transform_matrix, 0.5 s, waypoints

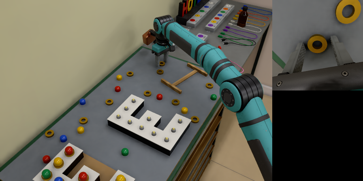R 973 -465 26, 0 0 -100, 19 98 0, 50. Camera 309 613 927, 46 -59 -66, -80 -60 -2
matrix: -0.982 0.189 0.004 0.973 0.189 0.982 0.004 -0.465 -0.003 0.005 -1.000 0.026; gripper: 0.050

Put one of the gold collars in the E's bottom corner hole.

matrix: -0.982 0.189 0.001 0.973 0.189 0.982 -0.003 -0.465 -0.001 -0.003 -1.000 0.025; gripper: 0.022
